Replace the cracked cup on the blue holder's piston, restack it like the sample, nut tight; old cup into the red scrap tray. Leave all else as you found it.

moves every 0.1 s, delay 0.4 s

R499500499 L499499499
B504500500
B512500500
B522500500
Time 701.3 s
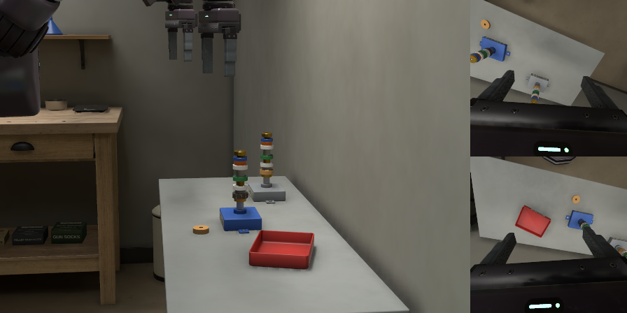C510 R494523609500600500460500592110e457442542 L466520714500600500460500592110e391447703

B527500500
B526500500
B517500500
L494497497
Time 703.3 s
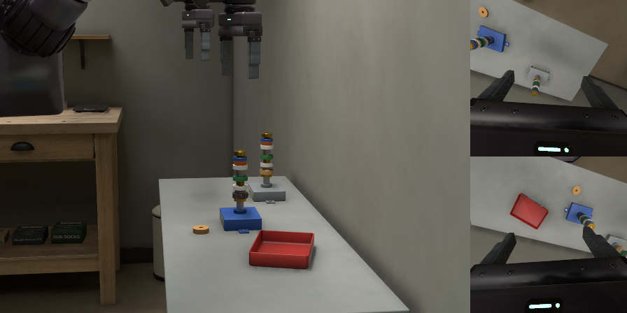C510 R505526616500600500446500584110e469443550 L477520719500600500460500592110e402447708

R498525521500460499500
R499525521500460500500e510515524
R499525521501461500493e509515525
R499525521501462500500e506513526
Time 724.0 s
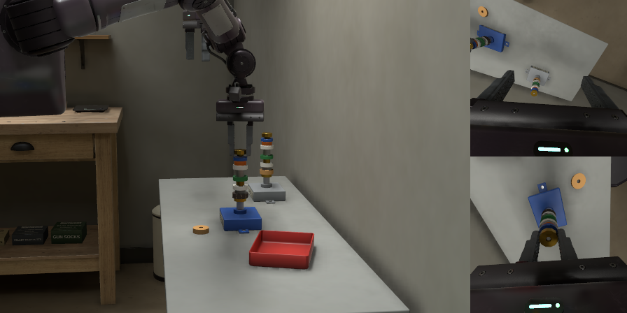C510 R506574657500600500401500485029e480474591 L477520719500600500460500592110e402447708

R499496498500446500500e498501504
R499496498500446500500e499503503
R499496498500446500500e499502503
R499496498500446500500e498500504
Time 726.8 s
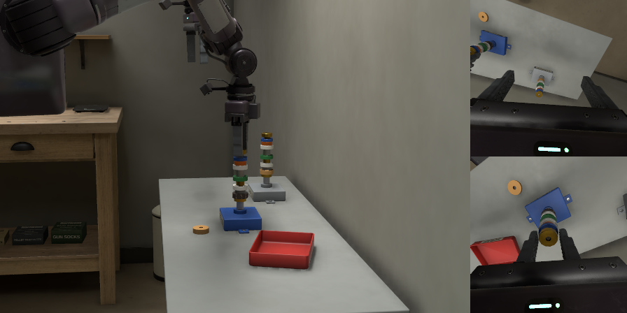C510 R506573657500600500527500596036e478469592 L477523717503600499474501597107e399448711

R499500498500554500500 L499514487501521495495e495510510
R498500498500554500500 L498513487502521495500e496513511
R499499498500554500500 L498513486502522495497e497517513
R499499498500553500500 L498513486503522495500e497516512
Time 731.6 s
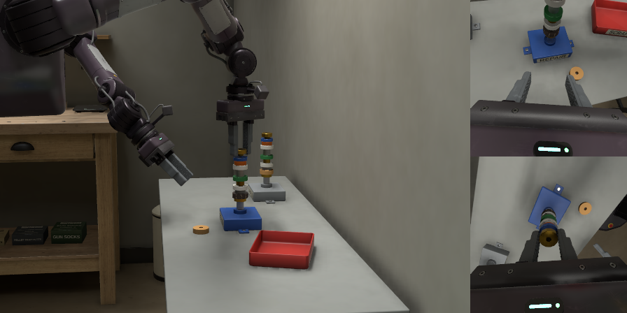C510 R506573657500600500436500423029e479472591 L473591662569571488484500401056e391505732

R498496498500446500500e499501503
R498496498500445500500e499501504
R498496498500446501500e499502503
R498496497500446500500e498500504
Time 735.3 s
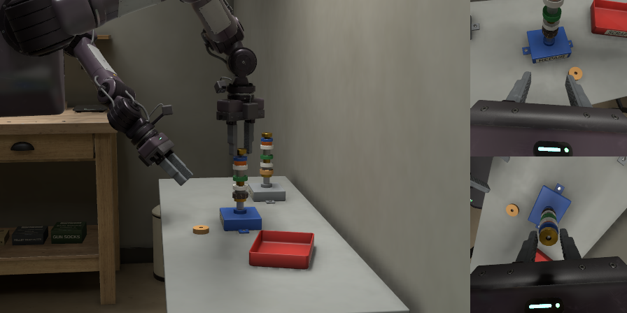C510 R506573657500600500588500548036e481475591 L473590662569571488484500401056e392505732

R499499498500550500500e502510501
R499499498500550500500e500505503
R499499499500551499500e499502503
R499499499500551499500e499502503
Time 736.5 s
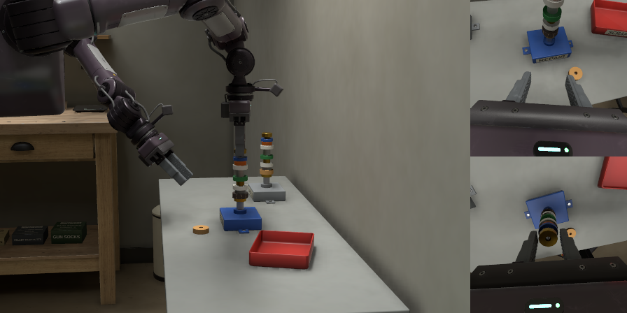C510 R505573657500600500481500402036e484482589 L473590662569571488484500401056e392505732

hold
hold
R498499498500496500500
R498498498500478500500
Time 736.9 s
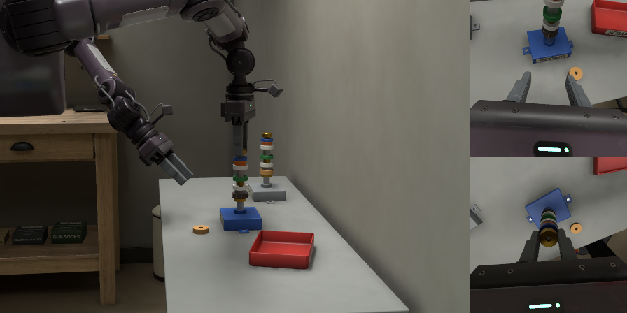C510 R506573657500600500473500404029e483482589 L473590662569571488484500401056e392505732

R498498498500459500500e494488506
R498497498500450500500
R498496498500447500500
R499496498500447500500
R499496498500447500500
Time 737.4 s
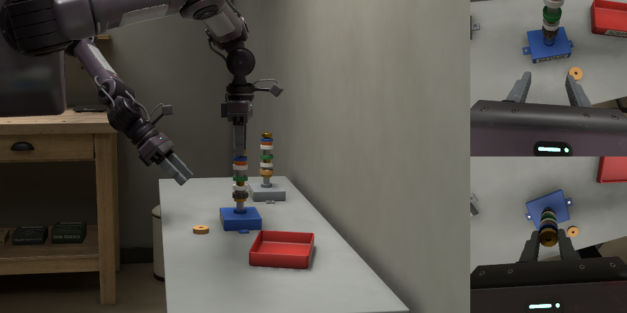C510 R506573657500600500504500400029e483479589 L474590662569571488484499401056e392505732

R499496498500448500500
R499496497500448500500e496495505
R499496497500448500500e499500503
R499496497500448501500e498500504
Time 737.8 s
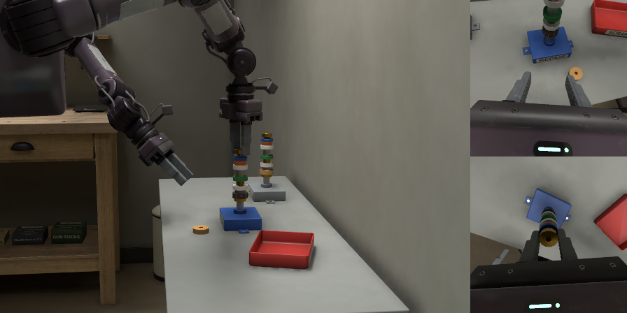C510 R506573657500600500574500433029e480474591 L473590662569571488484499401056e392505732

R499496497500448500500e498500504
R499496497500448500500e499502504
R499496497500448500500e500503503
R499496497500449500500e497499505
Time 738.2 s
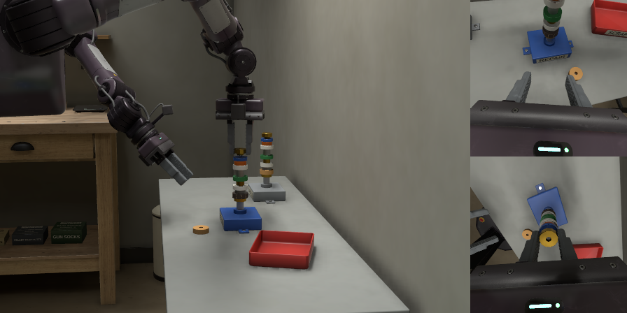C510 R506573657500600500600500505029e479472591 L473590662569571488484499401056e392505732

R499496498500449500500
R499499498500452500500
R500500498500470500500
R500500498499489500500
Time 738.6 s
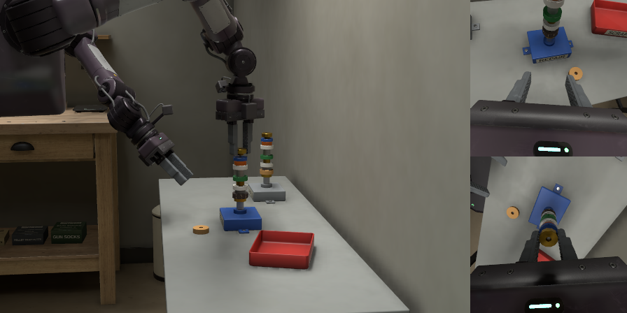C510 R505572657500600500567500574029e479471591 L473590662569571488484500401056e392505732

hold
hold
hold
hold
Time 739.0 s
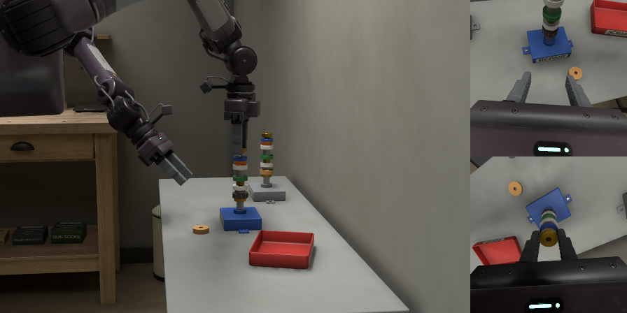C510 R505572657500600500527500596029e476468593 L473590662569571488484499401056e392505732

hold
R499499497
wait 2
R499492497
R499486497 L500499498
R499482495500502500500 L506500497
R498483492501506500500 L515501496
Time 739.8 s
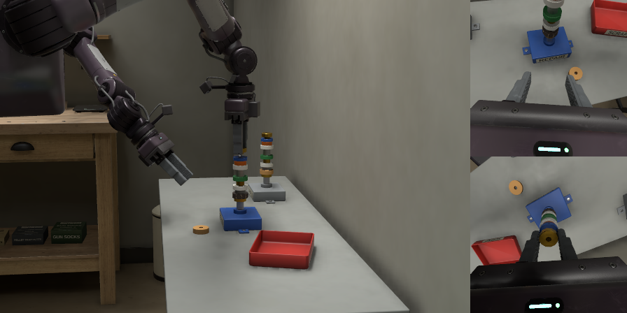C510 R505572657500600500527500596029e476468593 L473590662569571488484499401056e392505732

R496489484501513500500 L528502494
R495496476500519500500 L539502492
R493501467500526500500 L544502491
R492502461500532500500 L544501491
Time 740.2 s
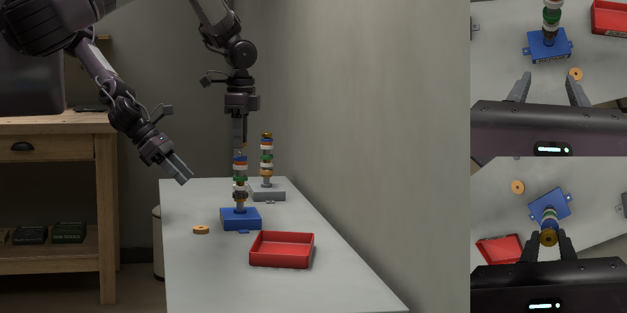C510 R505567656500600500529500596029e476464590 L475590661569571488484500401056e395505731

R491502459500534500500 L537500492
R490502459500534500500 L529500493
R489502460500534500500 L522500495
R490503461500534501500 L515499497
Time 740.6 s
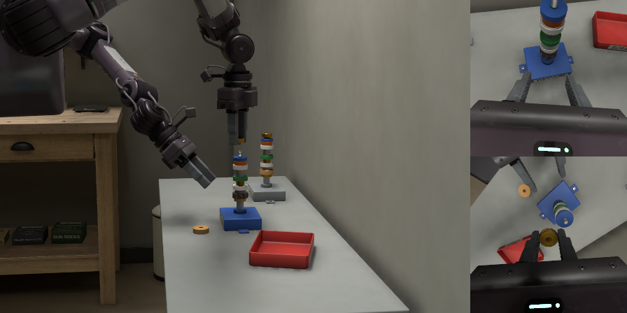C510 R503566645500600500559500581029e481462576 L493592658569571488484499401056e409507725

R492509464499535501500 L507499499
R493517469499535500500
R494528477500534500500
R495536485500532500500
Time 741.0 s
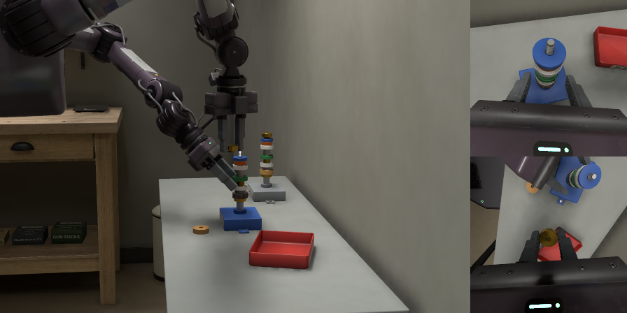C510 R499567627500600500591499541029e485465558 L505592656569571489484500401056e416509720

R497542492500528500500e509526503 L499500500
R499544498500526499500e508526511
R499545500500525499500
R499545500500524500500
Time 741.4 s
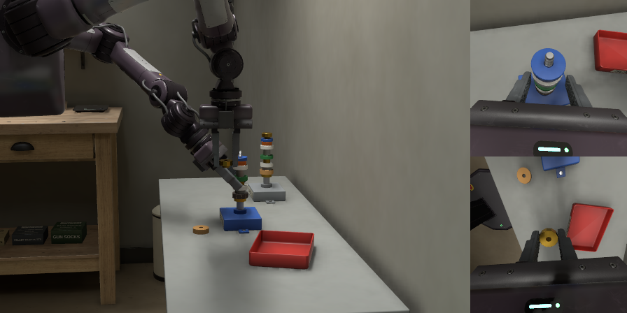C510 R497577615500600500599500489029e488474550 L507592656569571488484500401056e416509720

R499544499500523500500
R499540500500522499500
R498531500501517499500e502528504
R499521500501511500500e500524499 L499499500
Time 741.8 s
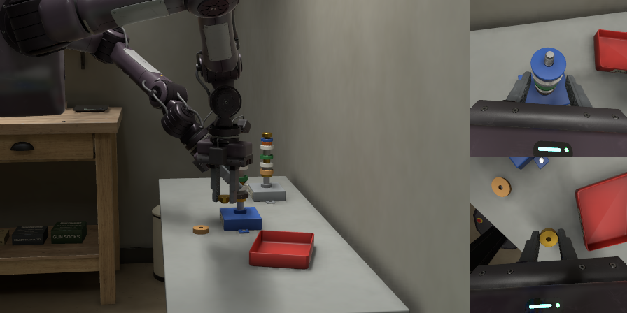C510 R497597614500600499588500452029e491486554 L507592656569571488484500401056e416509720

R499513499500506500500e500519501
R499508499500502500515e500510502 Le502498499
R499504500
hold
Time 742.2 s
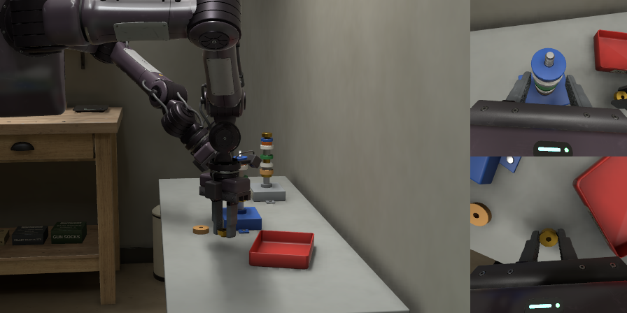C510 R497613614500600500570500429029e492498555 L507592656569571488484500401056e416509720

hold
hold
hold
hold
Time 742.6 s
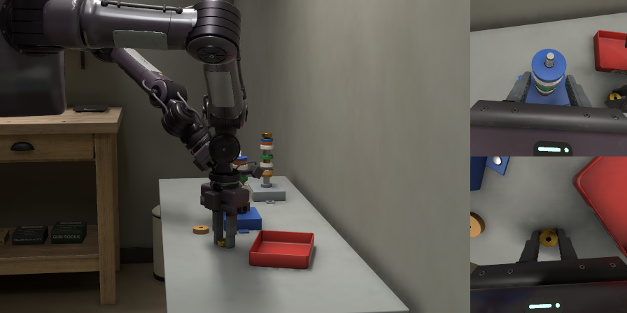C510 R497616614499600500567501426029e492501555 L507592656569571488484500401056e416508720

hold
hold
hold
R499499501 L499499501
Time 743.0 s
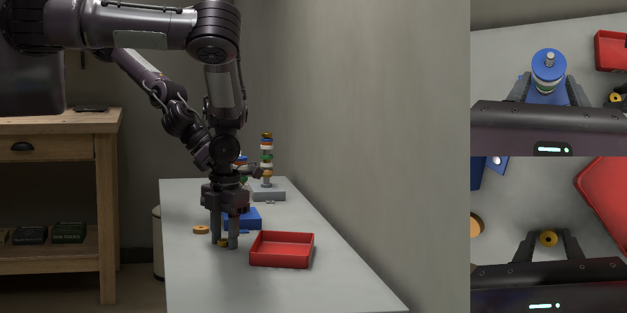C510 R497616614499600500568500426044e492501555 L507592656569571488484500401056e416508720

hold
R498499501
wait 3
L498500500500501500460
L498500500500501500460
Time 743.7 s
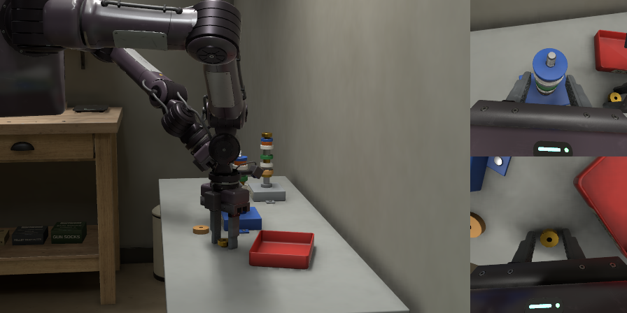C510 R497616614499600500568500426044e492501555 L507592656569571488484500401056e416508720

L499499500500500500460
hold
L499499499500500500460
L499499499501500500461
hold
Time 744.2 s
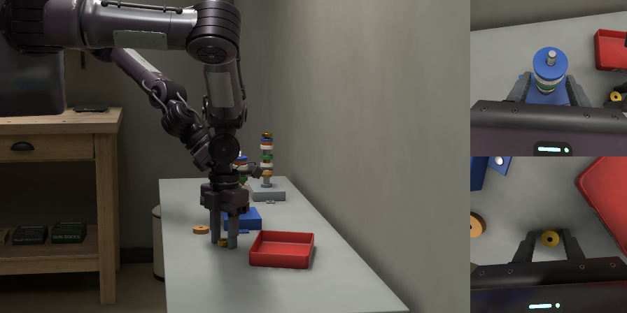C510 R497616614499600500568500426044e492501555 L506592656569571488483500401056e416508720

hold
hold
hold
hold
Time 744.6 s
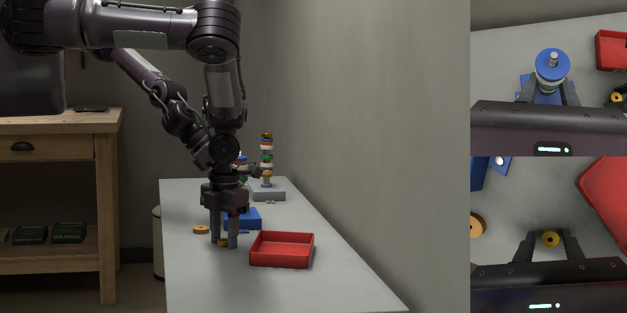C510 R497616614499600500568500426044e492501555 L507592657569571489484500401034e416508720

hold
L498495498
L498490498
R499499499 L499480498
L499471498
L498463498
R499498499 L499458498
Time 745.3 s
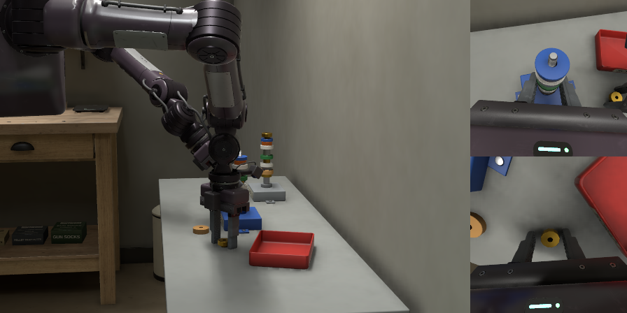C510 R497616614499600500568500426044e492501555 L507591657569572489484500401034e416507720

R499493499 L499459498
R499486500500500499500 L498465498
R499478503502499498500 L497474501e497486501
R499474508504499496500 L496483506
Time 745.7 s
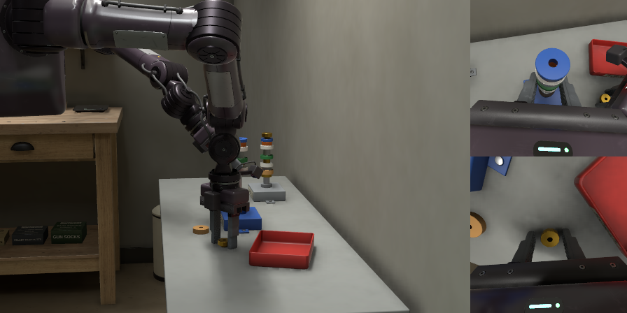C510 R497616614499600500568500426044e492501555 L507577657569571489483500401034e414501722

R500477516509498493500 L494491514
R500483525513496489503 L491496521
R500485533517495485500 L488498529
R499485537520494483505 L487499534
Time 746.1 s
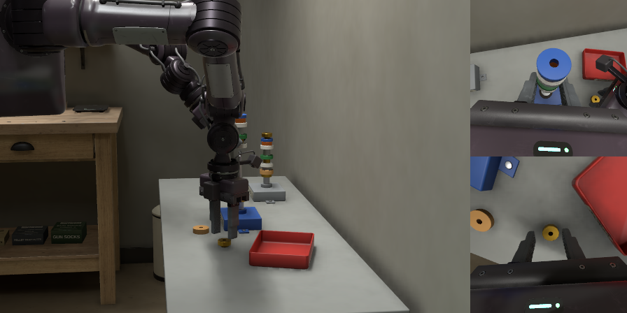C510 R497608616503600503568500427044e492496552 L506565658569571489483500401034e412495724

R499485538520494482500 L486499535
R500485537520495482500e500507496 L486499534
R501486533517496484500 L487500530
R503489528513497487500 L489499526
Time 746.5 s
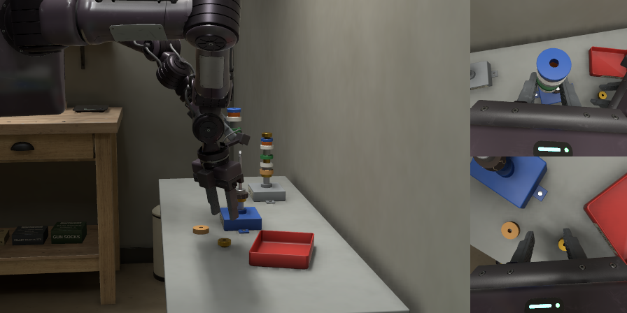C510 R497601629522594528574503433049e491496547 L501564670569571489483500401034e401495729

R507493526509498491500 L492499519
R512496525506498494500 L495499511
R514498524504499497500 L498499504
R515500522
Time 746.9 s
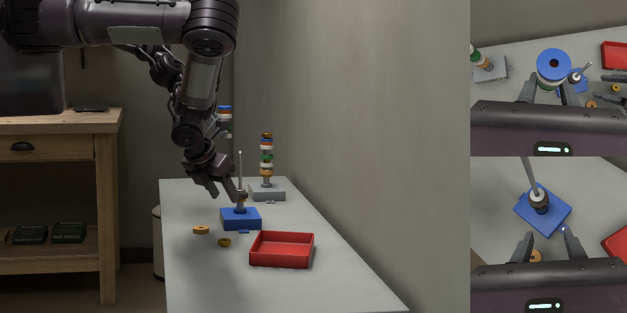C510 R498595644539577551578501438049e491499547 L496564683569571488483500401034e388495733

R513500517
R509500511500500499500
R504499506 L499499498500500499500
hold
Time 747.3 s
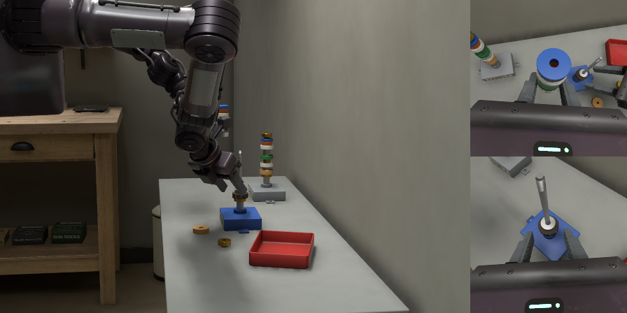C510 R504594655543571556579500439049e492501553 L495565686569571488483500401034e385496734

hold
hold
L499499499
hold
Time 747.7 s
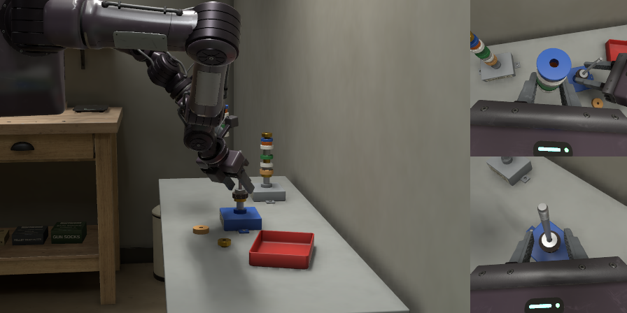C510 R507595659543571556579500439049e492502556 L495565686570571488483500401034e385496734

hold
R500500498
hold
R499499498
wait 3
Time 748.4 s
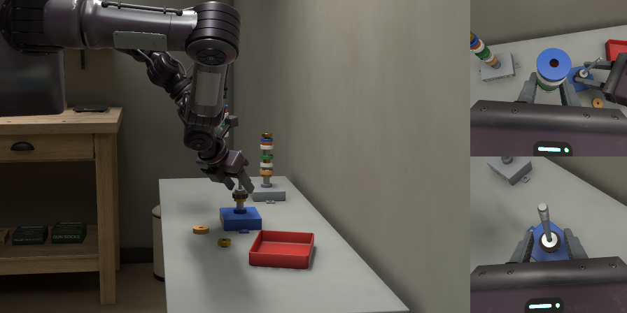C510 R507595659543571556579500439049e492502556 L495565686570571488483500401034e385496734

R500499499500500500460
R499499499500500500460
R499499499500500500460
R499499499
R499499499500500500464
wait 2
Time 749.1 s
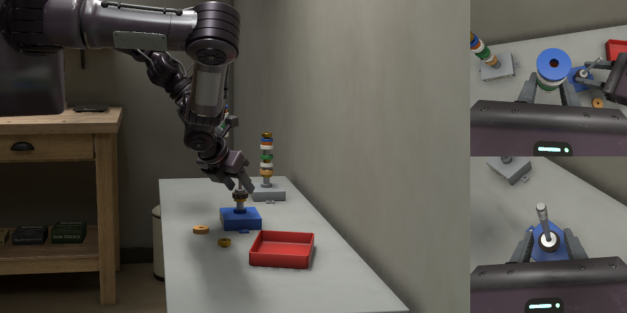C510 R507595658543571556579500439043e492502556 L495565686570571488483500401034e385496734

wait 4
R500492499
R500483499
R499471498e501485494
R499460498e500478493
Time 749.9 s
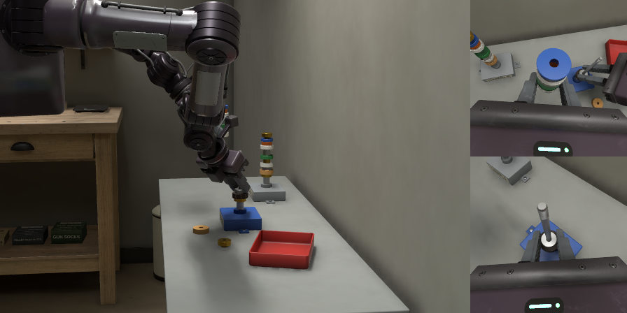C510 R507595658543571556579500439024e492502556 L495565686570571488483500401034e385496734

R499454499e499476493
R499455499e498478492 Le505497499
R498462499e498482495
R494470499
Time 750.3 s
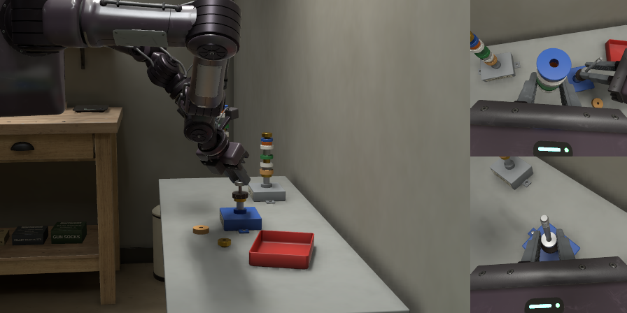C510 R507585658543571556579500439024e492495553 L495565686570571488483500401034e385496734

R484483499
R473494499
R459500500
R450504500
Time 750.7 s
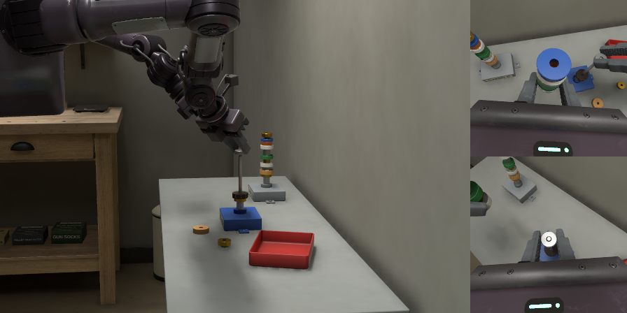C510 R506568658543571556579500439024e491487551 L495565686570571488483500401034e385495734

R452511500e500506526
R459519500e500511528
R471531500e500519522
R483542499e499523516
